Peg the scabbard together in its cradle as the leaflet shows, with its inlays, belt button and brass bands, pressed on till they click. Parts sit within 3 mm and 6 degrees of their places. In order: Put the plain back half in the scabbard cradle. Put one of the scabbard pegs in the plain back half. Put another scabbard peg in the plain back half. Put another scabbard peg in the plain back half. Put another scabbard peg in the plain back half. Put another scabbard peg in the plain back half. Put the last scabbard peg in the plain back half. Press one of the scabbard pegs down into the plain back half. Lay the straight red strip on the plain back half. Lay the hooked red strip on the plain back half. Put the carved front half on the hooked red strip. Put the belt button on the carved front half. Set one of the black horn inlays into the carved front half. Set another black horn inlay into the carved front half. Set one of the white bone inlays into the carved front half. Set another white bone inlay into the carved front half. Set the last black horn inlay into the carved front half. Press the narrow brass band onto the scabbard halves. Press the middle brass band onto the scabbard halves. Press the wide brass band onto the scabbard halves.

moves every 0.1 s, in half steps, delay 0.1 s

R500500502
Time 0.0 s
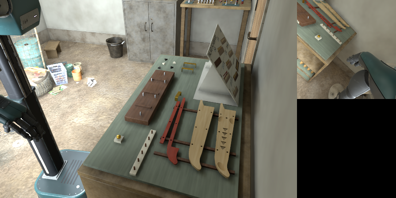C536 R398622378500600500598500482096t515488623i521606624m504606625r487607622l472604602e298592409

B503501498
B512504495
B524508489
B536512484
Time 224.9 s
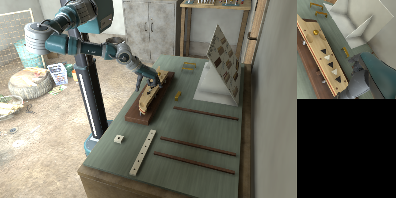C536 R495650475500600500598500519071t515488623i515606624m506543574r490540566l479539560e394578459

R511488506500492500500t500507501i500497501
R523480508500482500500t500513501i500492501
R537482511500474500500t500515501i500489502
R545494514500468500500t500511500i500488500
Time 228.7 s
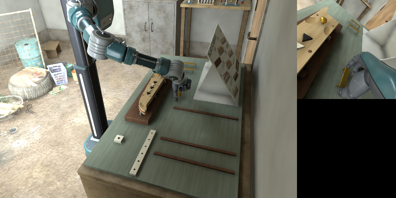C536 R531668484499600500546501589033t515512625i515578626m506543574r490540566l479539560e448591468

Rt501517498i501483497m500500498r500500498l500500498
Rt502530494i503472493m501500497r500500497l501500497
Rt503533492i504469491m501500497r500500497
Rt503535491i504467490m500500497r500500497l501501497
Rm500500497r500500497
Rm500500497r500500497l500500498
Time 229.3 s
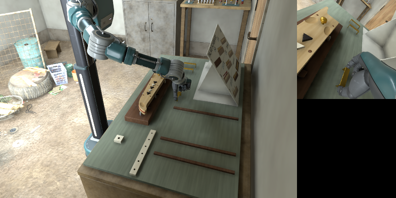C536 R531668484499600500546501589031t515514624i514577625m506543570r490540562l479540556e448591468

Ri506466490m500500497r500500497l500500498
R499496503
R498484501t502534491m500500497r500501497l500501498
R496470500499504498500e493482492
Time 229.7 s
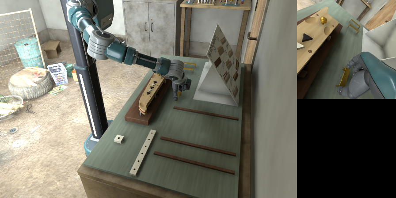C536 R531668484499600500546501589031t515514624i516577625m506543567r491540559l479540554e448590468

R486452497499514498500e471468482
R473440492500524500500m500501498r499501499l500501498e453462474
R464442486500532500500e435462473
R460454486500536500500
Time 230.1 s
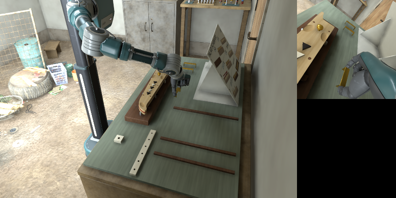C536 R528658482500600500556500583031t514515624i516577625m506544564r490541557l478541552e438583463

R460466486500538500500t504534491m500501499r500501499
R460476486501538502500
R462480485501538502500
R460482486500538500500
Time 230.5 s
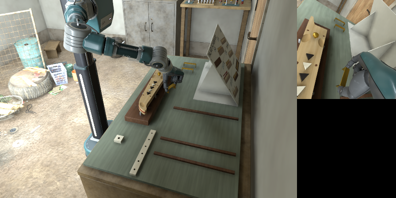C536 R520652478500600500576500565031t514515624i516577625m506545563r490542556l478541551e424578459

R460482486500540500500
R459486484500540500500
R460490486500538500500
R460492486498538501500e446490500
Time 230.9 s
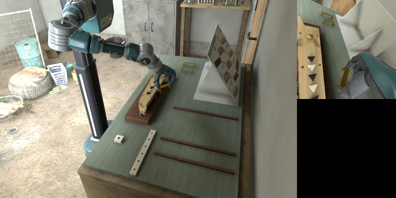C536 R511649474500600500591500541031t514515624i516577625m506545563r490542556l478541551e412576458

R460492486498538501500t505534491r500501499e449494501
R460492486500538500500e450500503
R460496486500538500500e448506504
R460498486500540500500e453508506
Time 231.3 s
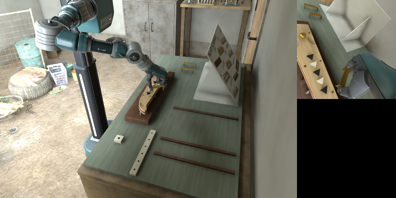C536 R503647471500600500599500516031t516514624i516577625m506545563r490543556l478541551e401575458

R461502488501540502500
R462502487501538502500
R462506485500538500500
R462510485498538501500
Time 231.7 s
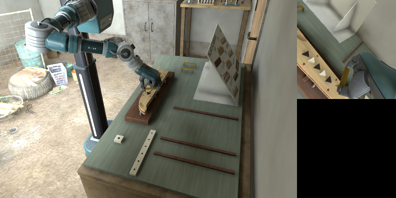C536 R495648467500600501599500484031t516514624i516577625m506545563r490543556l478541551e392577460

R468514489500532500500
R478518494500522500500
R488514498
R496506502498504501500
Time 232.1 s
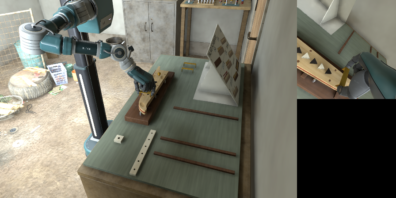C536 R490651465500600501595500468031t516514624i516577625m506545563r490543556l478541551e388579460

R499498503
hold
hold
R498500501500502500500
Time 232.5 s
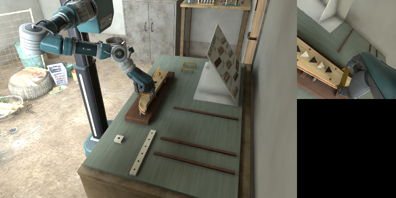C536 R490652465500600500595500468031t516514624i516577625m506545563r490543556l478541551e388579460

R499502498499504503500
R499504498499506503500
R498504501498506501500
R496510502
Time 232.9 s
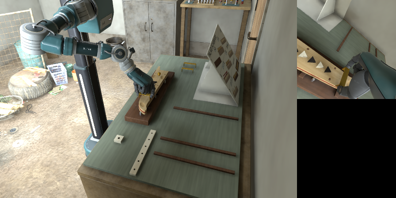C536 R490652464499600500593501464031t516514624i516577625m506545563r490543556l478541551e389579460

R497514503
R500516506
R503516512
R503514514
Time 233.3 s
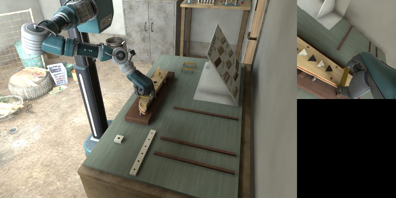C536 R490656465499600500593501464031t516514624i516577625m506545563r490543556l478541551e391579460

R503514514
R502514510
R500512504
R499512503
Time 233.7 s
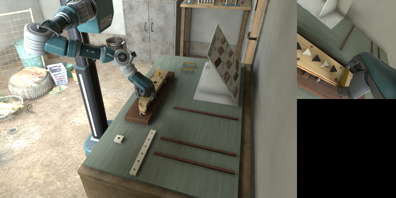C536 R490659466499600500593501464032t516514624i516577625m506545563r490543556l478541551e393579459

R499512503
R499518503
R499522503
hold
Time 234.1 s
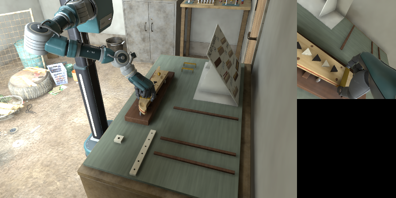C536 R490659466500600499593500464032t515513624i516576625m506545563r490543556l478541551e393579459

Rt503535491
R498512501
R498504501
R498500501
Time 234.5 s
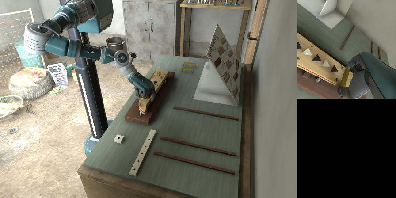C536 R490659466499600499593500464032t515513624i516576625m506545563r490543556l478541551e393579459

R499496503
R499492503
R499490503
R499490503
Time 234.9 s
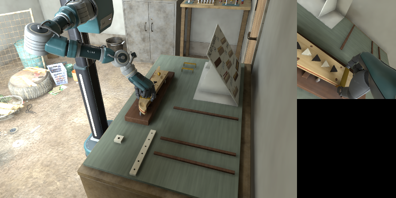C536 R490658466499600500593501464032t515513624i516576625m506545563r490543556l478541551e392579460

hold
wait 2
R497502503
R496504502t502527495i502475494
R496504502t500509499i500491499
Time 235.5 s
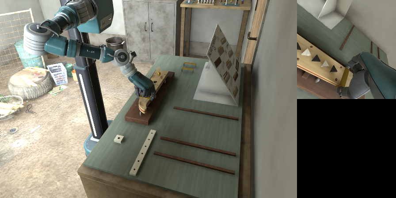C536 R490658466499600500593501464032t515513624i516576625m506545563r490543556l478541551e392579460

Rt500499500i500501500
Rt500499500i500501500
Rt500498500i500501500
Rt500498500i500501500
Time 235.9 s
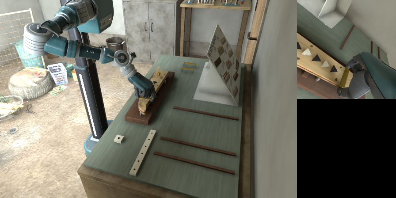C536 R490659466499600500593501464037t515510624i516579626m506545563r490543556l478541551e392579460

Rt500495500i500505500m500499502r500499501l500499501
Rt500495500i499509500m500499505r500499502l501497503
Rt500497500i499506500m500500506r500499505l500498505
Rt501500500m500500506r500499504
R499498503t500498500i499503500m500500506r500499507l500500503
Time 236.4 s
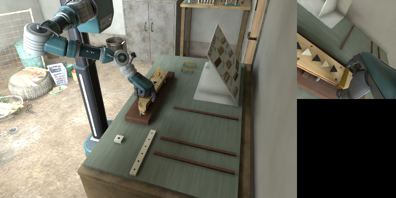C536 R490659466499600500593501464044t515506624i515586626m506545569r490541560l478539555e392579460

R499484503t500493500i500508500m500499505l500501503
R501470508r500499504l500501503
R518464527l501500502
R536464552r500500501l501500501
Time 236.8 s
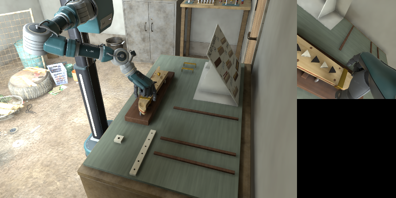C536 R490655466499600500593501464053t515500624i515593626m506544574r490540565l478540558e392579460

R556470574l501500501
R565476586l500500501
R568480593
R568484593e608482501
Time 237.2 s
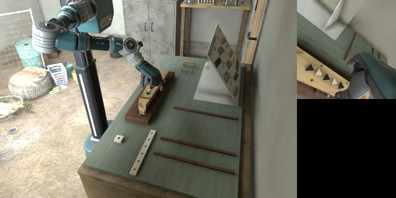C536 R504649484499600500593501464054t515500624i515594626m506544574r490540566l479540559e410576458

R568488593e614482510
R568488593e616488520
R568490593e609494525
R568492593e609498533
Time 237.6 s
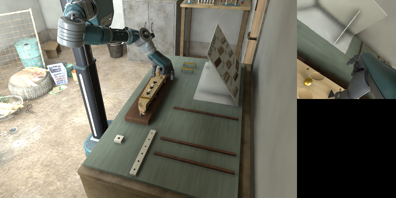C536 R518647503499600500593501464054t515499624i515594626m506544574r490540566l479539559e434573462

R570496592e611498543
R569500595e607502551
R569502595e601504558
R568508593e595510563
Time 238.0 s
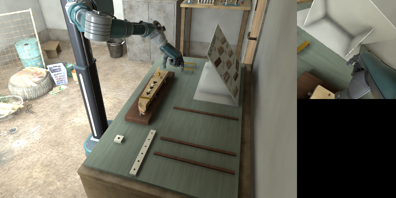C536 R533647522499600500593501464054t515499624i515594626m506544574r490540566l479539559e456573472

R569510591501500497500e588514568
R567516591e581516571
R565528590
R560538584
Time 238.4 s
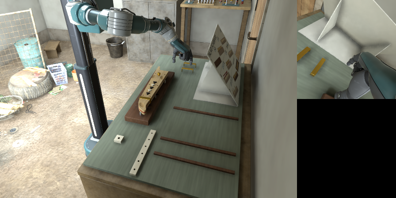C536 R546649538499600501593501464054t515499624i515594626m506544574r490540566l479539559e474577488

R544546560
R523546536
R508530514
hold
